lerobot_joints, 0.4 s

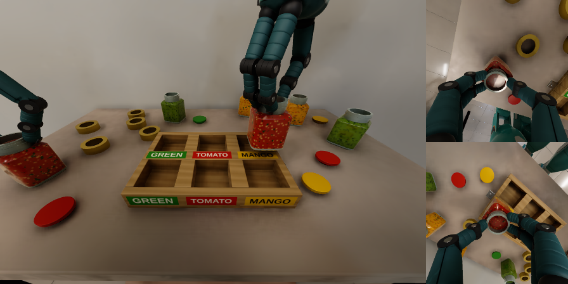R joints 107 52 -89 110 103 -78 -52, 402 -89 130, -1 -1 -100, -64 77 0, 31, tips 0 -24 144, 12 24 145, -12 24 146. L joints 94 87 -93 123 -84 71 -16, 372 300 79, -1 0 -100, 34 -94 0, 31, tips 0 24 144, 12 -24 145, -12 -24 146. Torso joints 481. Base. Head 0 35. Camera 196 0 193, 82 0 -57, 0 -100 0
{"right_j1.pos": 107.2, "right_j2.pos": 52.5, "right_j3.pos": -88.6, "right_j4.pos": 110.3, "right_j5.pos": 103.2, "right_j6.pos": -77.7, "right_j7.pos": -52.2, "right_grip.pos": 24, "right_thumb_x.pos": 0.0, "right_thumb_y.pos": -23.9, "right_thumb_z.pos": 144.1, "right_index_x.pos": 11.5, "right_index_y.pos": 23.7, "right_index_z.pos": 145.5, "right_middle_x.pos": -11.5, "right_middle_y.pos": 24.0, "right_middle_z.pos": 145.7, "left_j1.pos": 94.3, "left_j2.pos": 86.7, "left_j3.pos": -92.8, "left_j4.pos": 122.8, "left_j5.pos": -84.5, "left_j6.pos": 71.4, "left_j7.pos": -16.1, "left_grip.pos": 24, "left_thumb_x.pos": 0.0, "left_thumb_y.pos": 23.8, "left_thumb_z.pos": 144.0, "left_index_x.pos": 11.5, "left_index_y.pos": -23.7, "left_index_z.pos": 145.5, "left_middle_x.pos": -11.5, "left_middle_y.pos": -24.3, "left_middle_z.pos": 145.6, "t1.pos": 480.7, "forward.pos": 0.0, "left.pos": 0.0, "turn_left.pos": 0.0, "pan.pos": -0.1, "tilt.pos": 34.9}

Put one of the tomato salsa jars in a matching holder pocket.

{"right_j1.pos": 108.3, "right_j2.pos": 38.5, "right_j3.pos": -87.9, "right_j4.pos": 97.1, "right_j5.pos": 103.6, "right_j6.pos": -78.2, "right_j7.pos": -52.8, "right_grip.pos": 13, "right_thumb_x.pos": 0.0, "right_thumb_y.pos": 6.3, "right_thumb_z.pos": 129.8, "right_index_x.pos": 11.5, "right_index_y.pos": -0.2, "right_index_z.pos": 136.5, "right_middle_x.pos": -11.5, "right_middle_y.pos": -1.0, "right_middle_z.pos": 136.5, "left_j1.pos": 94.1, "left_j2.pos": 86.6, "left_j3.pos": -92.9, "left_j4.pos": 122.8, "left_j5.pos": -84.5, "left_j6.pos": 71.2, "left_j7.pos": -16.1, "left_grip.pos": 13, "left_thumb_x.pos": 0.0, "left_thumb_y.pos": -5.4, "left_thumb_z.pos": 129.9, "left_index_x.pos": 11.5, "left_index_y.pos": 0.3, "left_index_z.pos": 136.6, "left_middle_x.pos": -11.5, "left_middle_y.pos": 0.7, "left_middle_z.pos": 136.6, "t1.pos": 481.4, "forward.pos": 0.0, "left.pos": 0.0, "turn_left.pos": 0.0, "pan.pos": -0.1, "tilt.pos": 34.8}
